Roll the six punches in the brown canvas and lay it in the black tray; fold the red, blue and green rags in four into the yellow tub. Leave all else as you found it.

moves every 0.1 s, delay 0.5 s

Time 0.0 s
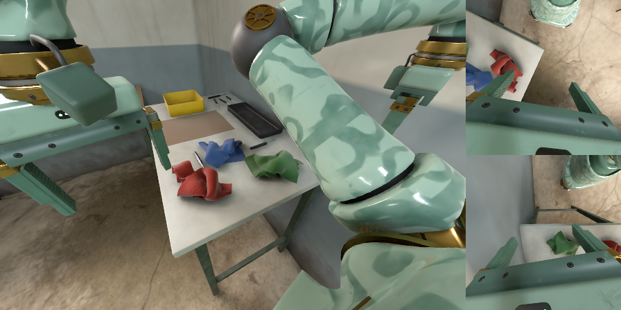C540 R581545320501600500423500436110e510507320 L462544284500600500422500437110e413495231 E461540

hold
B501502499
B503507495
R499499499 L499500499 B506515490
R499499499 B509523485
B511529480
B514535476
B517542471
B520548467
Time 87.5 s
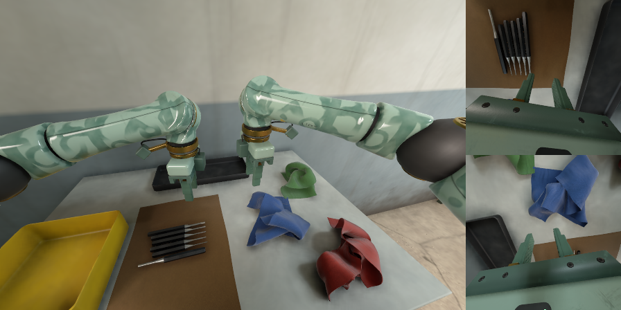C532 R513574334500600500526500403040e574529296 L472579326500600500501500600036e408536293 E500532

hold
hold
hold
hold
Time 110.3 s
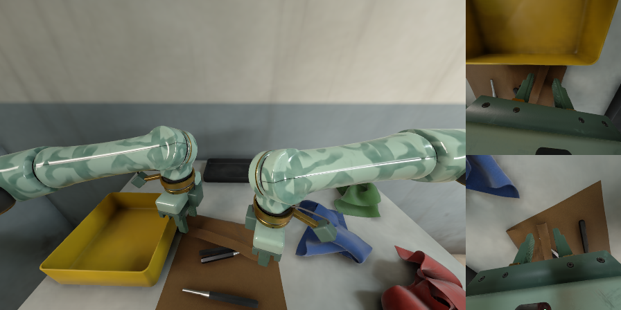C532 R517594295500600499471499404039e589529292 L471592312500600500525500597038e402542290 E500532

R500501500 L500502499
R500503499500500500497 L500504499
R500507498 L500507499
R500509498 L500510499500500500497
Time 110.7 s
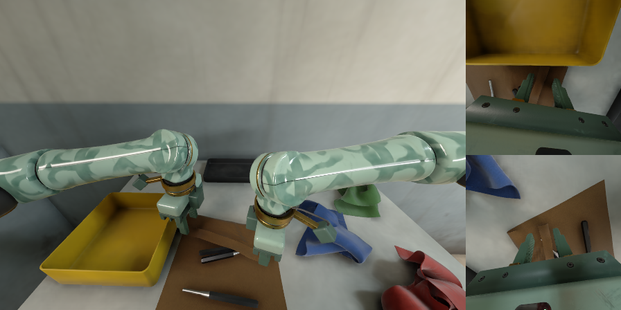C532 R518594295500600500470500404039e590530292 L472593312500600500525500597038e402543290 E500532

R500510499 L500511499
R501510498 L500511499e500512500
R501507499 L500509499
R500504499 L501506499
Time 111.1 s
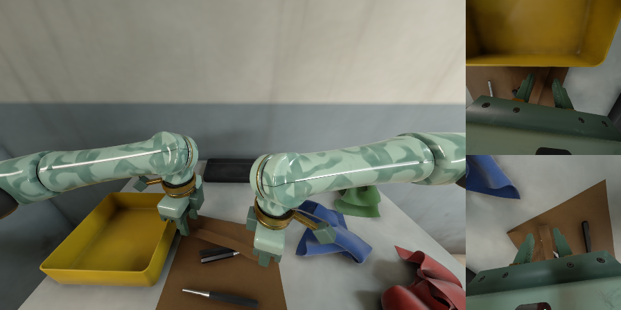C532 R518595295500600500470500404035e590530292 L472594311500600500525500597038e402544290 E500532

hold
L500500499
R500500500
hold
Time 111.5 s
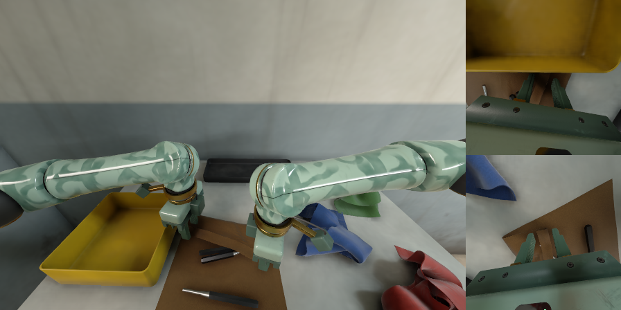C532 R518600294500600499470500404036e589533293 L472599311500600499525500597035e402548290 E500532

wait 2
R500499499500500500494 L500500499500500500495
hold
L500499500
L500499500
R500500500500500500495 L500499499500500500495
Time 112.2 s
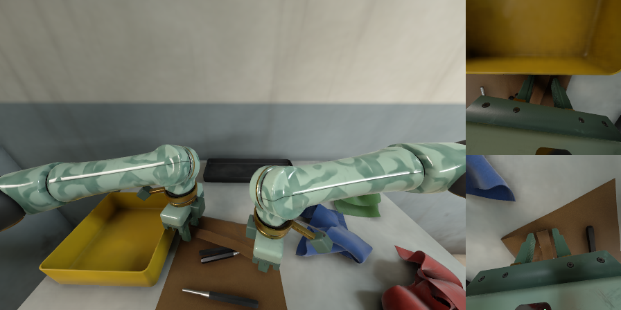C532 R518601294500600500470500404036e589534293 L472600311500600500525500597035e402549290 E500532

hold
R500499499500500500495 L500500500500500500495
R500499499
R500499500500500500494 L500499499500500500495
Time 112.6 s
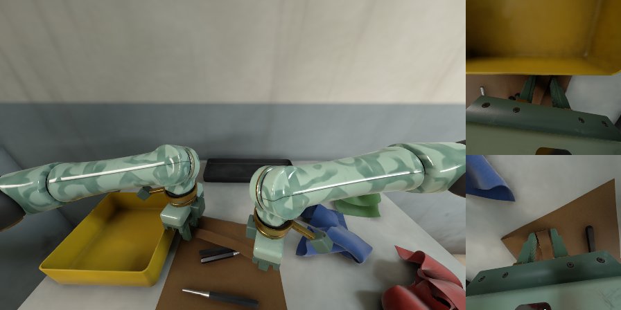C532 R518601294500600499470499404030e589534293 L472600311500600500525500597030e402549290 E500532

L500499499
R500500499
hold
hold
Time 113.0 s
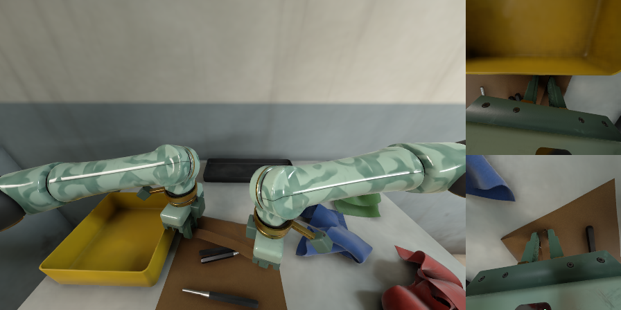C532 R518601294500600499470499404020e589534293 L472600311500600499525500597020e402549290 E500532

R500499500500500500496 L500499499500500500494
hold
hold
R500500499500500500497 L500500500501500500497
hold
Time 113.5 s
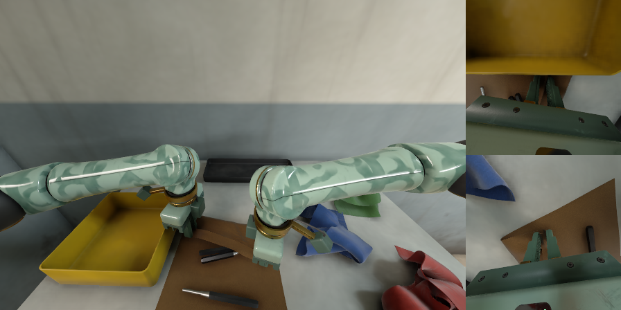C532 R518601294500600499470499404014e589534293 L472600311500600499525500597015e402549290 E500532

R500500499500500500505 L500500499500500500506
R500500499500500500497 L500500500500500500497
R500500500500500500497 L500500500500500500497
R500499500
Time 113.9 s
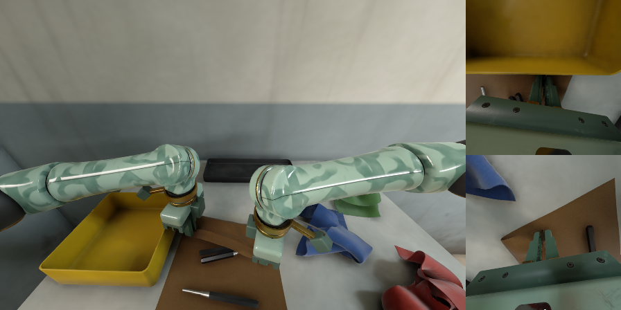C532 R518601295500600499470499404003e589534293 L472600311500600500525500597002e402549290 E500532

hold
hold
R500500499500500500497
hold
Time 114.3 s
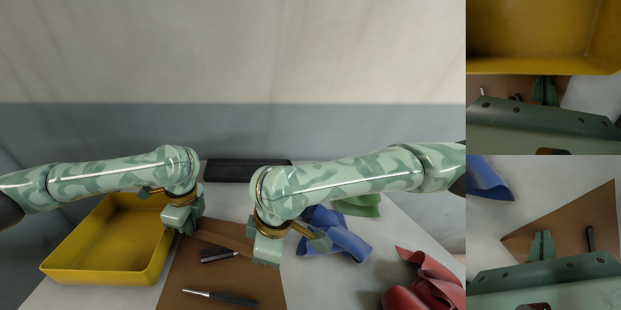C532 R518600294500600499470499404002e589534293 L472600311500600500525500597002e402549290 E500532

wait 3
R501498501 L500498500
R501495502 L500496501500499500500
R501490503501499500500 L501493502
R502486505501498500500 L501490502500499500500
R503483507501497500500 L501488503500498500500
R503483508500497500500 L502487504500498501500
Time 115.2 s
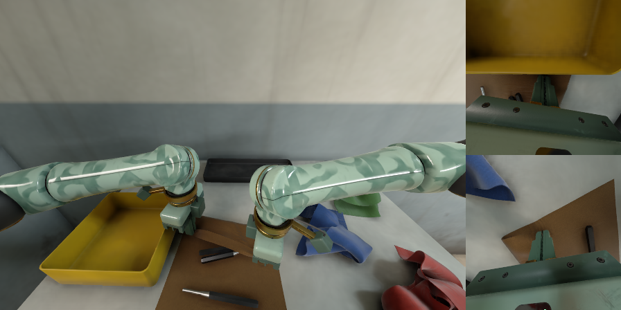C532 R518600294500600499470499404002e589534293 L472600311500600500525500597002e402549290 E500532

R503484511500497500500 L502487506500498501500
R503486512500497499500 L502488506500498500500
R503488515500497499500 L501490509501497500500
R503489517501496500500 L501491510500497500500
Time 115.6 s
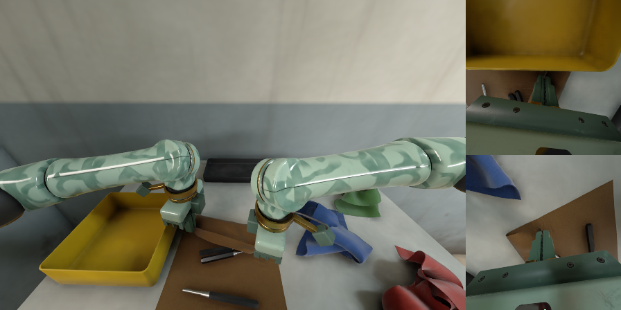C532 R518597296500600500472500404002e590532292 L472597312500600500524500597001e403547291 E500532

R503490518501496500500 L502492512500497500500
R503491518500496500500 L502493512
R503492518500497500500 L501495512501497500500
R503494518500497500500 L501496513501497500500
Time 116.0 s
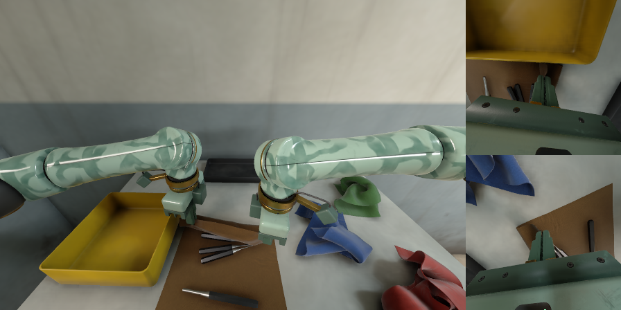C532 R520590301500600500476500403002e591528291 L473592314500600500521500598001e404543291 E500532

R503497518501496500500 L501498512500497500500
R502500519501496500500 L501500512500497500500
R502503519501497500500 L501502513500496500500
R501505519500497500500 L501503513501496500500
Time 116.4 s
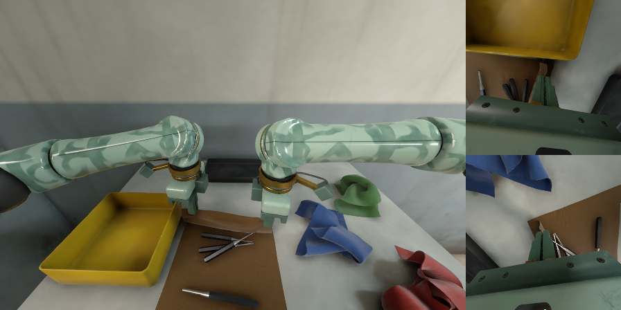C532 R521586308500600500482500402002e591527291 L473589319500600500517500599001e407541292 E500532

R501506519500497500500 L501505512501497500500
R501506519501496500500 L500506512500497500500
R501507518501497500500 L500506512500497500500
R502509517501497500500 L501507511501497500500
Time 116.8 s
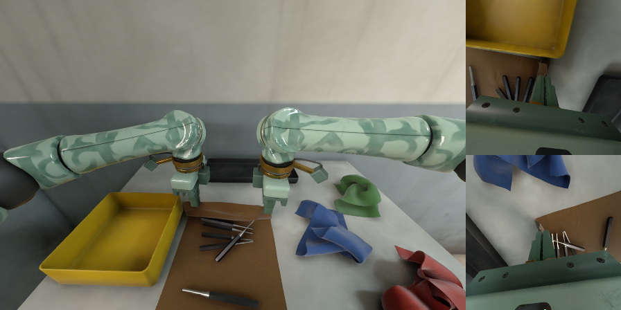C532 R522585317500600500487500401002e590529292 L474588325500600500512500599001e409540294 E500532

R501511515 L501508510501497500500
R501512515500498500500 L500509510
R500514514500497500500 L500510510500498500500
R501514514 L500510509500498500500
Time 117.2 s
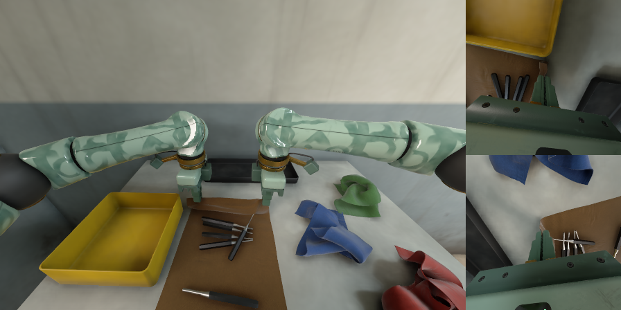C532 R523587325500600500492500400002e588532293 L474590331500600500507500600001e412542295 E500532

R501513512501498500500 L500509507500498500500
R500510510 L500507506
R499508507 L500505505501499500500
R500505505501499500500 L501503503
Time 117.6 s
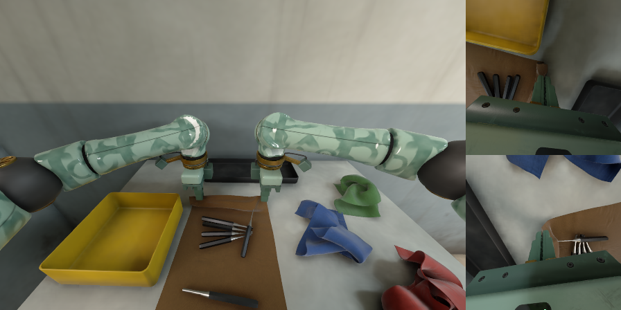C532 R523592332500600500495500400002e585537295 L474594336500600500504500600001e414544296 E500532

R501502502
L500500500
hold
hold
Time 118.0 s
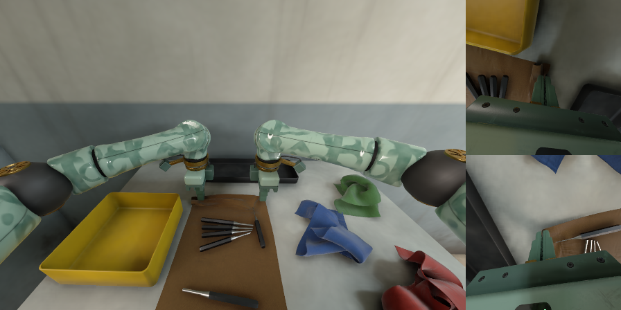C532 R523598338500600500499500400002e583541296 L474598339500600499501501600001e416547296 E500532

hold
hold
R499500500499500500500 L500500502500499500500
R499501501 L500501506
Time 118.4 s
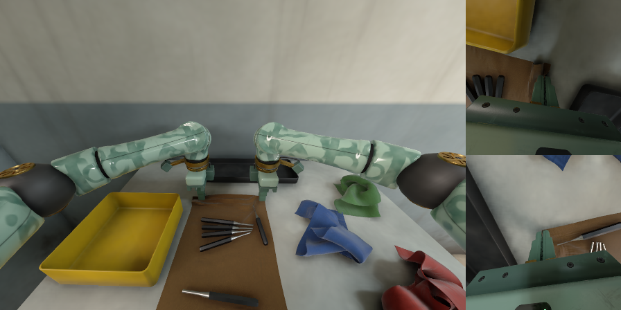C532 R523599339500600501499501400002e582543296 L475599340500600500501500600001e417548296 E500532

R499502501 L500501508
R500502500 L500501507
L500500504
hold
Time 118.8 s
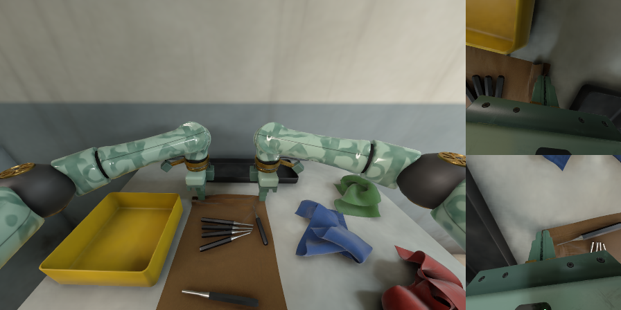C532 R523599339500600501499501400002e583543296 L475599340500600500501500600001e417548296 E500532

hold
hold
hold
R500499500500500500520 L500500500500500499520
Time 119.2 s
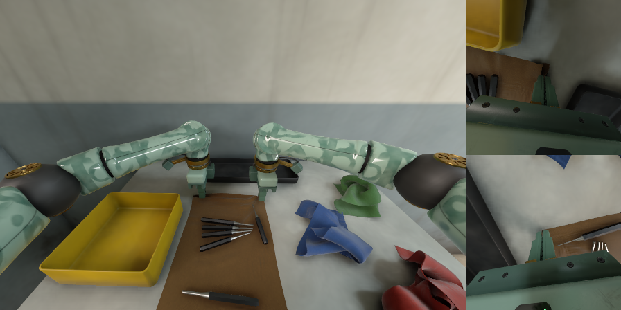C532 R523600340500600500499500400002e582543297 L474599343500600500500500600001e419548297 E500532

hold
L500500499500500500500
L500499499
hold
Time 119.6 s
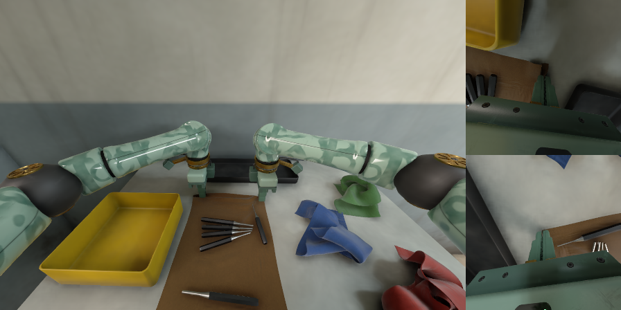C532 R523600340500600500499500400002e582543297 L475600344500600500500500600001e419549297 E500532

hold
R500495500 L500497500
R500490500500500500503 L500494500
R501483501 L501490500
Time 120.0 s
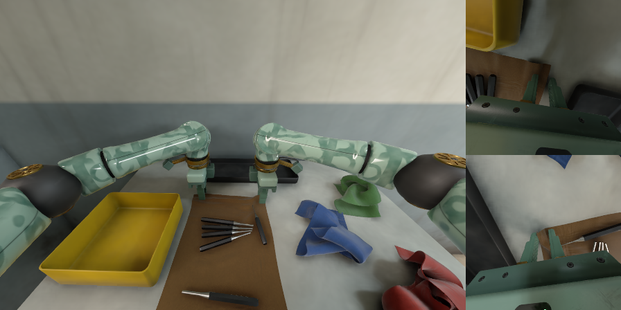C532 R523600340500600500499500400022e582543296 L475600344500600500500500600021e419549297 E500532

R502478501 L501487501500500500503
R503477499500503500500 L500484501
R504480496500506500500 L500483500
R505485492500508500500 L502485497
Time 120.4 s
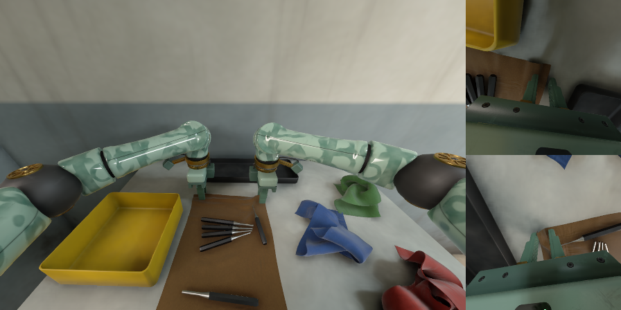C532 R523600340500600500499500400022e582543296 L475599344500600500500500600021e419549297 E500532

R506491489500511500503 L503488493500501500500
R507493488500512500500 L504492489500502500500
R506493487499512500500 L504496486500502500497
R507493487499512500500 L505498483500502500500
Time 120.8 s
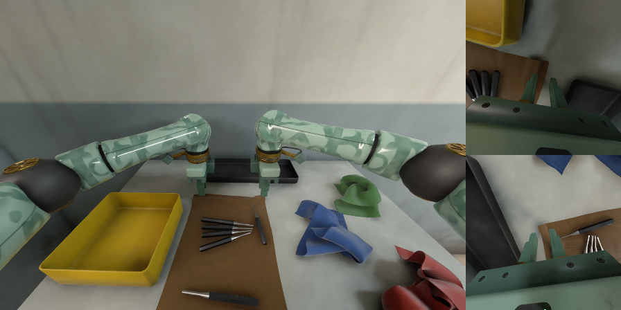C532 R524591340500600500498500400025e582538296 L475594344500600500500500600024e420545297 E500532

R506493487500512500500 L506499482500502500497
R507493487500512500500 L506499482499502500500
R507494487500512500500 L506499482499502500500
R507494488500512500500 L506499482500503500500
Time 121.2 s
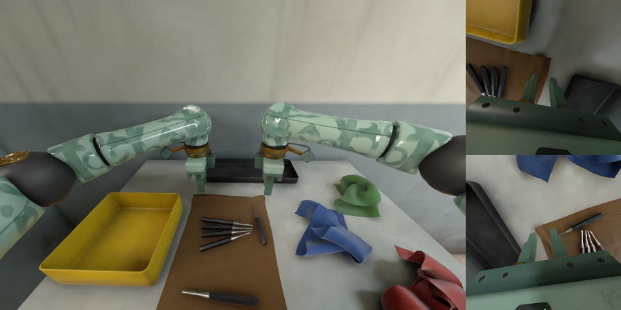C532 R526587336500600500483500401028e586533294 L476589342500600500502500600024e419542297 E500532

R506493487499512500500 L506499482500503500500
R506493487499512500500 L506499482499502500500
R506493488500512500500 L506500482499502500500e499502500
R507494487500512500500 L506500482500502500500
